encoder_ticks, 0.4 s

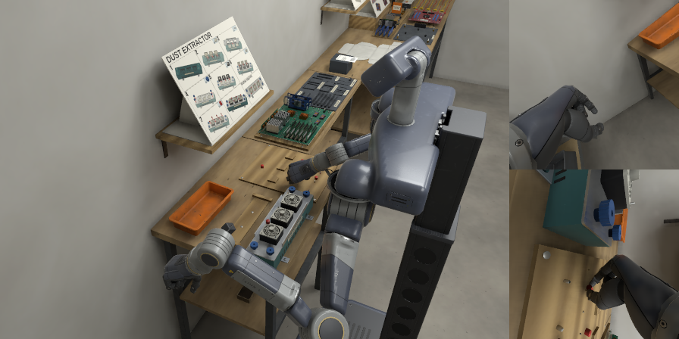R joints 92 57 -131 126 -2 -53 3, 397 -235 15, 44 -48 -76, 66 74 -8, 0, tips 14 36 124, 16 57 126, 6 44 68, -10 40 60, -20 39 55. L joints 93 59 -61 101 65 -84 -8, 418 465 153, -1 0 -100, -100 1 1, 11, tips 15 -29 125, 15 -65 126, 7 -44 74, -10 -40 66, -21 -39 60. Torso joints 553. Base. Camera -69 1030 1064, 36 -72 -59, -90 -45 -1
3091,2692,563,3485,2022,1445,2084,0,14,36,124,16,57,126,6,44,68,-10,40,60,-20,39,55,3102,2718,1352,3197,2790,1093,1962,11,15,-29,125,15,-65,126,7,-44,74,-10,-40,66,-21,-39,60,553,0,0,2048

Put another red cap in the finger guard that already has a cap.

3083,2701,580,3498,2042,1432,2079,0,16,43,122,17,48,123,6,44,64,-10,40,58,-21,40,52,3102,2718,1353,3197,2790,1093,1962,10,16,-29,124,15,-65,126,7,-44,74,-10,-40,66,-21,-39,60,553,0,0,2048
